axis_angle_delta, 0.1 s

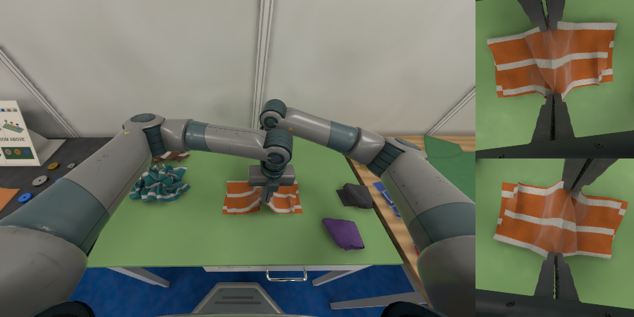R 576 -105 908, 0 0 -100, -1 100 0, 4. L 443 -98 908, 1 -1 -100, 1 -100 1, 3. Base. Head 0 48. Camera 135 -1 1466, 67 0 -75, 0 -100 0

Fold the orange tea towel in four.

right position: -0.2 -0.1 4.1; rotation: -0.46 0.87 -0.20 0.2; gripper: 0.2
left position: -0.2 -0.2 4.1; rotation: 0.58 0.76 -0.29 0.2; gripper: 0.0
base: 0.0 0.0 0.0
